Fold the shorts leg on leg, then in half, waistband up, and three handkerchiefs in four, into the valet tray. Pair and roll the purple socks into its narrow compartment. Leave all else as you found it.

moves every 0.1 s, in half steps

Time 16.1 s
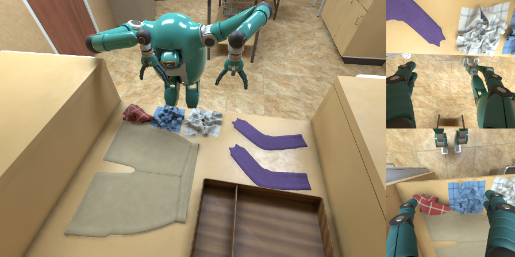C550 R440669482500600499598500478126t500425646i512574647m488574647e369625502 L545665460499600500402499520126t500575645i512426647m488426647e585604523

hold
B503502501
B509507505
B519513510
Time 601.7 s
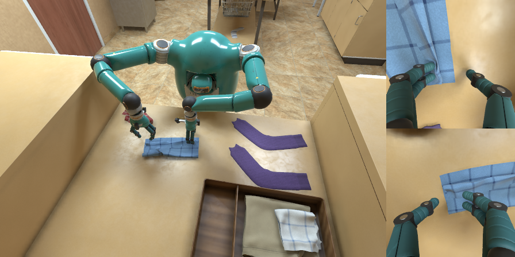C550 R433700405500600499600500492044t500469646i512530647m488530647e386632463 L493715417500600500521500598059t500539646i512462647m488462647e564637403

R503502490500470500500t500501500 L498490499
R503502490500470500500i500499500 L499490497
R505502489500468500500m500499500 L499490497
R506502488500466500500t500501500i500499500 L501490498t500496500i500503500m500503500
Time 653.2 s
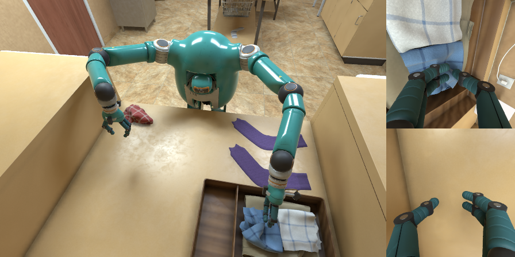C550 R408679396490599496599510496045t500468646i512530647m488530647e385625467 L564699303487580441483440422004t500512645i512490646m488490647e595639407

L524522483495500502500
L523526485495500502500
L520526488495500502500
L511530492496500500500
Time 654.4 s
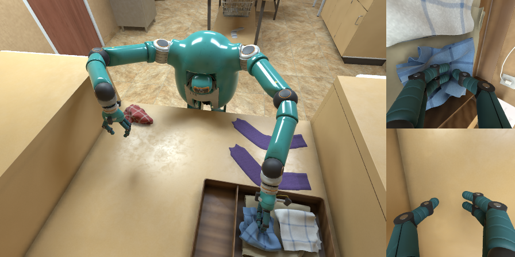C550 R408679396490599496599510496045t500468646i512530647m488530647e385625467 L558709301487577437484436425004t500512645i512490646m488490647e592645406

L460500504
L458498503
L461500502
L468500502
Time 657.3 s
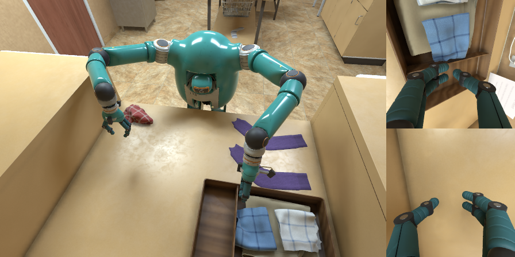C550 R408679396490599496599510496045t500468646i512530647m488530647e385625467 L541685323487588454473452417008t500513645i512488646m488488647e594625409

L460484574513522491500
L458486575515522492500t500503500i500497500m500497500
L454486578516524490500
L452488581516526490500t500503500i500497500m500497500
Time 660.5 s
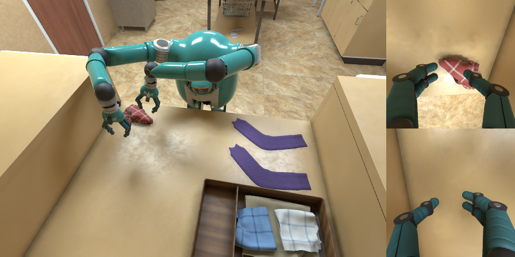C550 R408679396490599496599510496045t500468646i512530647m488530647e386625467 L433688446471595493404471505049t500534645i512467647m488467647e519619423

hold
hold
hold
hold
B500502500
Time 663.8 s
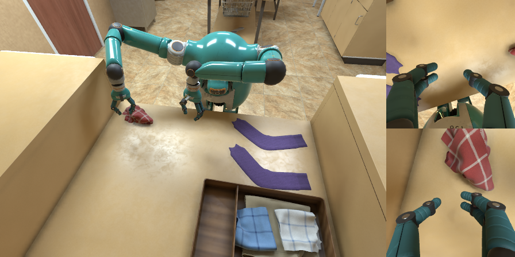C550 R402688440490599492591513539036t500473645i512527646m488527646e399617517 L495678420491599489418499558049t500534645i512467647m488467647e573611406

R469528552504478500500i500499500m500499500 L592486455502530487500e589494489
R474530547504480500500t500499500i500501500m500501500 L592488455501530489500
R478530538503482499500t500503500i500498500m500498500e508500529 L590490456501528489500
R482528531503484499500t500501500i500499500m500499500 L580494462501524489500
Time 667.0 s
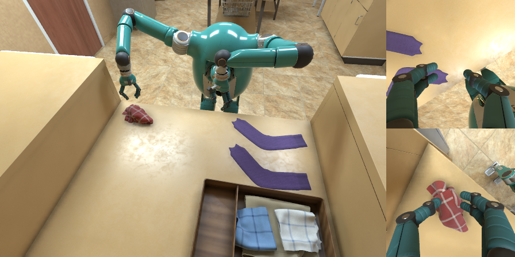C550 R401696479492599491588511546036t500473645i512526647m488526647e408615555 L528674435499600492438506578049t500534645i512467647m488467647e603611432

R502502505491528495500
R502502505490530497500
R499500506490532497500
R500500504491532495500
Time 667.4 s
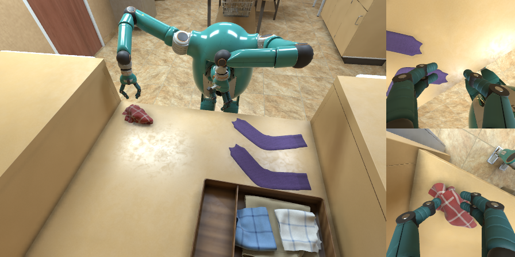C550 R401696480492599486596511525036t500473645i512526647m488526647e410614559 L528674435499600492438506578049t500534645i512467647m488467647e603611432

R500500504489532495500
R502502505489532495500i500499500m500499500
R502502505488534496500
R500502504488534496500
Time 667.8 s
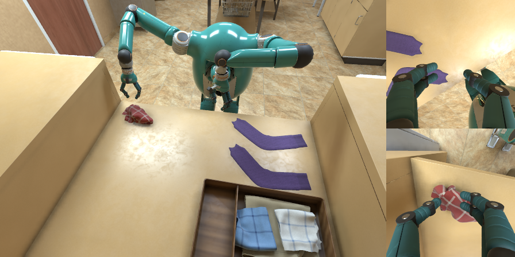C550 R402696481491598480600509500035t500473645i512526647m488526647e412612562 L528674435499600492438506578049t500534645i512467647m488467647e603611432

R500502504489534495500e506502514
R501502503491534495500
R501502503489534495500
R501504503489536495500i500499500
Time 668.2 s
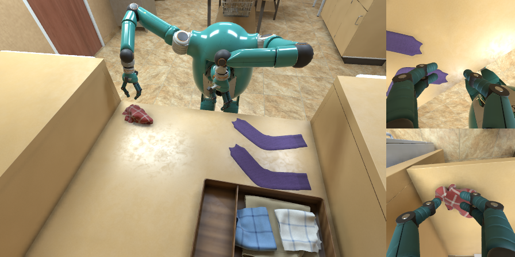C550 R402697482489596475597504474035t500473645i512525647m488525646e413612565 L528674435499600492438506578049t500534645i512467647m488467647e603611432

R501502503489534495500t500501500
R499502502488534492500
R498502504488532487500
R498504504488530483500
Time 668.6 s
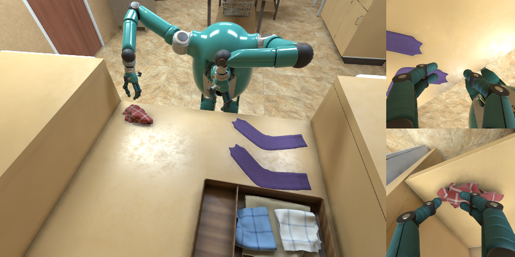C550 R401697482488595470587495451034t500474645i512525647m488525646e415611567 L528674435499600492438506578049t500534645i512467647m488467647e603611432

R496506503487530482500
R495506502487528482500e506508514
R495506502488528483500
R496506503488528483500
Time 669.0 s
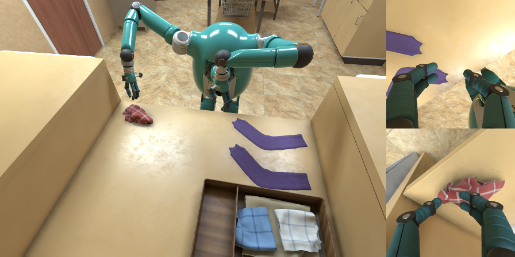C550 R401698482493593463573479435033t500474645i512525647m488525646e416612570 L528675435499600492438506578049t500534645i512467647m488467647e603611432

R496508503488526483500
R495508502488526483500
R495510502488526483500
R494510504488526483500
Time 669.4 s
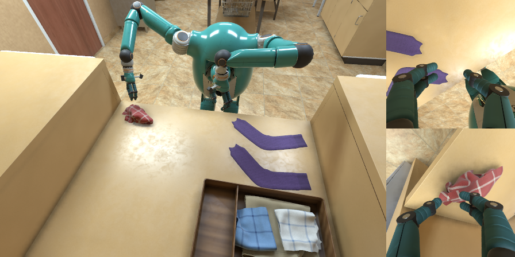C550 R400700483497590456555465424033t500474645i512525647m488525646e417612572 L528674435499600492438506578049t500534645i512467647m488467647e603611432

R494508504489524486500
R495508502489522486500
R496508503491522487500
R496508503493520487500
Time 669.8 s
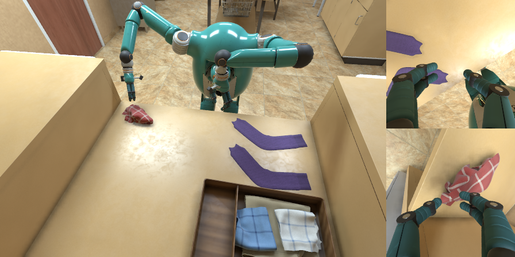C550 R399702483498587450539455420033t500474645i512525647m488525646e418613574 L528674435499600492438506578049t500534645i512467647m488467647e603611432

R497506501495512493500
hold
hold
hold
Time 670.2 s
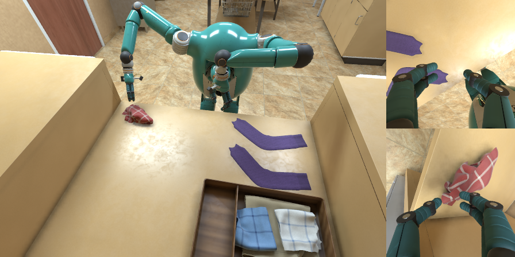C550 R398703483498585448531451419033t500474645i512525647m488525646e418613574 L528674435499600492438506578049t500534645i512467647m488467647e603611432

R503504495500508500500
R508510488500516500500
R513514484501520498500e489486472
R510516485501522498500e489494474
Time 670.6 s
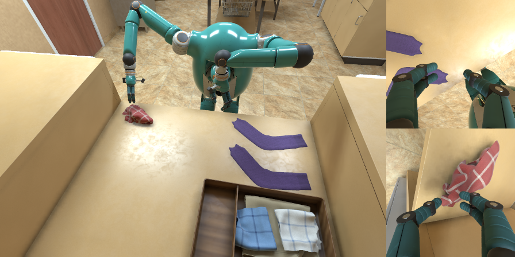C550 R400705480493585448521451416033t500474645i512525647m488525646e417610570 L528675435499600492438506578049t500534645i512467647m488467647e603611432

R507516486500520500500
R505516487500516500500
R504516488500510500500
R503516490
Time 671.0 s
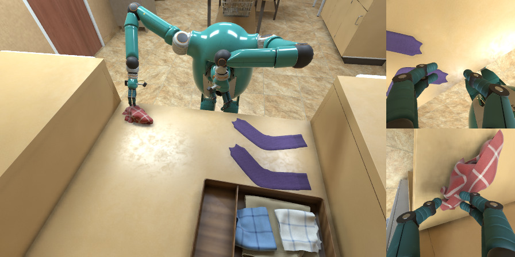C550 R401708478488585449513451414033t500474645i512525647m488525646e414611566 L528674435499600491438506578049t500534645i512467647m488467647e603611432

R501510494
hold
hold
hold
R499502497t500501500i500498500m500499500
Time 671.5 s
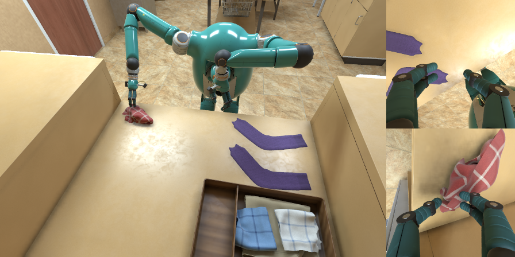C550 R401709477488585449513451414033t500474645i512524647m488525646e413612565 L528674435499600492438506578049t500534645i512467647m488467647e603611432

R498504495t500506499i500494499m500495499
R497504492t500501500i500498500m500499500
R499502493t500508498i500493498m500493499
R500500496t500502501i500498501m500498501
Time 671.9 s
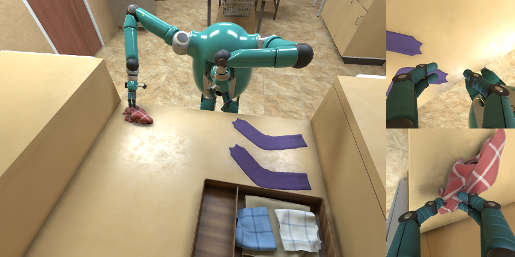C550 R401710476488585449513451414023t500480644i512519646m488521646e412613564 L528674435499600492438506578049t500534645i512467647m488467647e603611432

R499498497t500502500i500497500m500498500
R500498496t500509497i500492498m500493498
R500498496t500519492i500484494m500485495
R500498496t500521491i500483493m500483494
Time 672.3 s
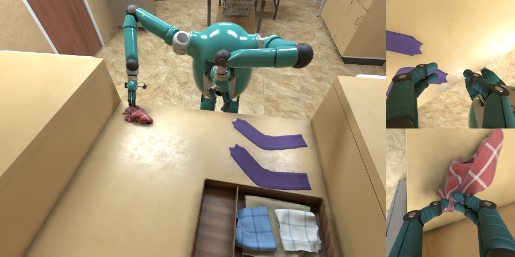C550 R401709475488585449513451414000t500493640i512508643m488511643e412613563 L528674435499600492438506578049t500534645i512467647m488467647e603611432

R499496497i500487495m500487495
R501496498t500509497i500491497m500491497
R501496498
R501496498t500510496i500490497m500491497
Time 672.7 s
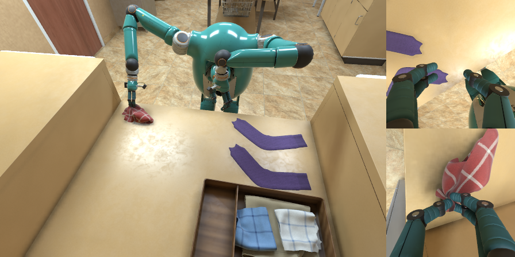C550 R401709474488585449513451414000t500495640i512507643m488508643e412613563 L528674435499600492438506578049t500534645i512467647m488467647e603611432

R501496498t500511495i500489496m500490496
R502496496m500489496
R502496496t500512494i500488495
R502496496m500488495
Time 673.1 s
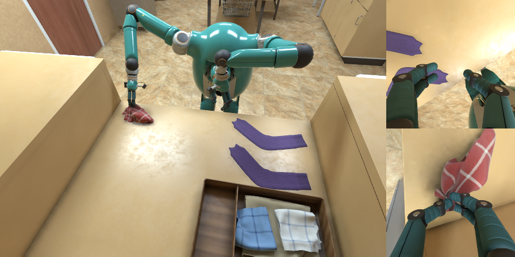C550 R401708474488585449513451414000t500495641i512506644m488508644e412613563 L528674435499600492438506578049t500534645i512467647m488467647e603611432

R501496498
Rt500513494i500487495m500488495
Ri500487494
Rm500487494
Rt500514492i500486493
Rm500486494
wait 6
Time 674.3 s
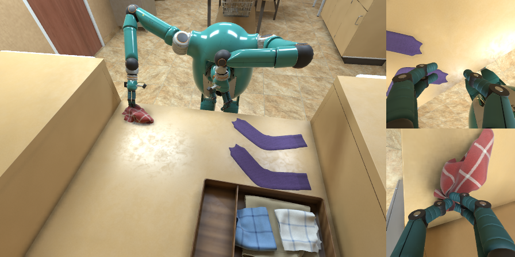C550 R401707474488585449513451414000t500495642i512506645m488508645e412613563 L528674435499600492438506578049t500534645i512467647m488467647e603611432

R503472495
R506444492
R513432488
R514430485500498500500
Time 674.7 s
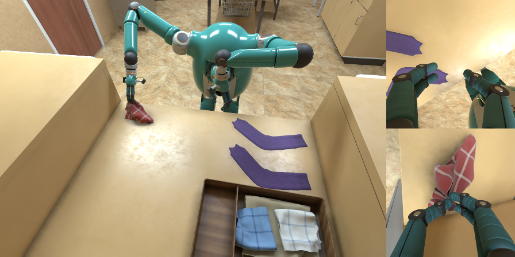C550 R402698472487585449513451414000t500495642i512506645m488508645e415611566 L528674435499600491438506578049t500534645i512467647m488467647e603611432

R519430480501488503500
R524430479501480503500
R531432475502476505500
R534432472502474505500e492512498
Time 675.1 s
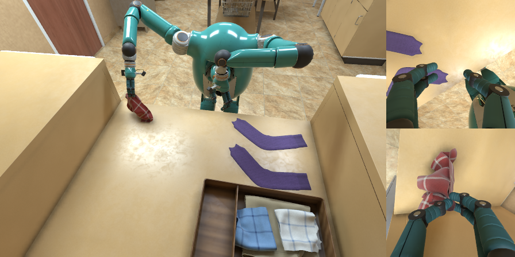C550 R408681467492586449527452416000t500495642i512505645m488508645e416610569 L528674435499600492438506578049t500534645i512467647m488467647e603611432

R541436467502472505500e486516488
R545440464502472505500
R549446465502474505500
R550448463500476504500
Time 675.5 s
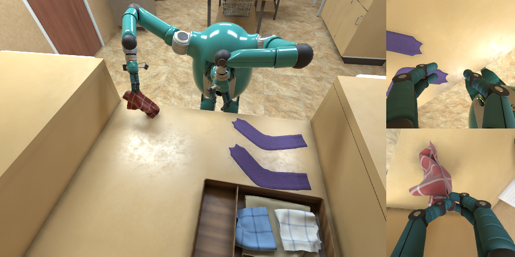C550 R419668459498586449545455423000t500495642i512505645m488508645e413613564 L528674435499600492438506578049t500534645i512467647m488467647e603611432

R552456464501478503500
R548464466503480504500
R529478479
R509492491500496500500
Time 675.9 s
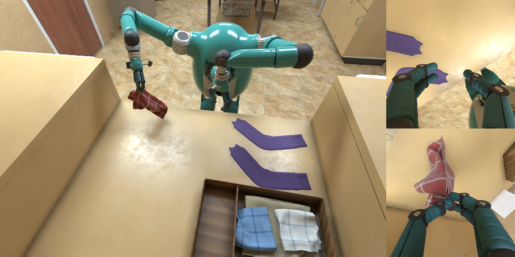C550 R427662454502587450554457428000t500496642i512505645m488508645e409614556 L528675434499600492438506578049t500534645i512467647m488467647e603611432

hold
hold
hold
hold
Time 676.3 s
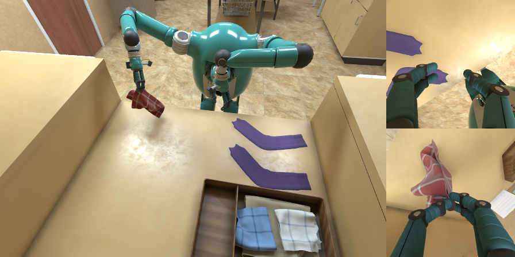C550 R427662454503586450554456428000t500496642i512505645m488507645e408614556 L528674435499600492438506578049t500534645i512467647m488467647e603611432

hold
hold
hold
hold
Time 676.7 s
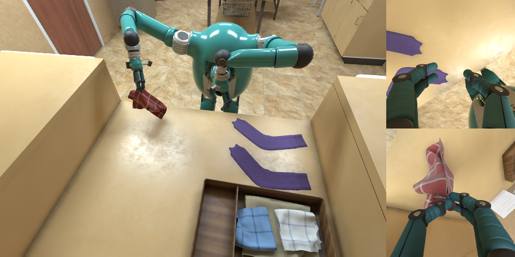C550 R427662454503586450554456428000t500496642i512505645m488507645e409614556 L528674435499600492438506578049t500534645i512467647m488467647e603611432

hold
hold
hold
hold
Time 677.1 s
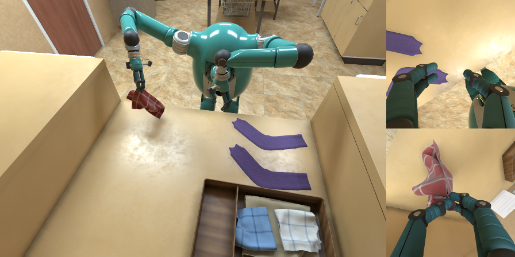C550 R427662454503586450554456428000t500496642i512505645m488507645e409614556 L528674435499600492438506578049t500534645i512467647m488467647e603611432

hold
hold
hold
hold
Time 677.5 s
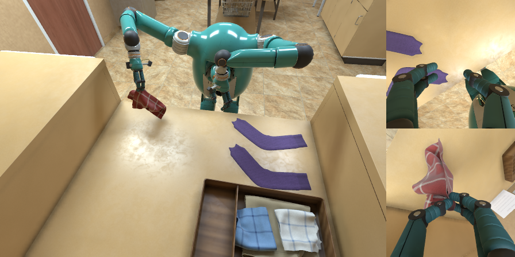C550 R427662454503586450554456428000t500496642i512505645m488507645e409614556 L528674435499600492438506578049t500534645i512467647m488467647e603611432

hold
hold
hold
hold
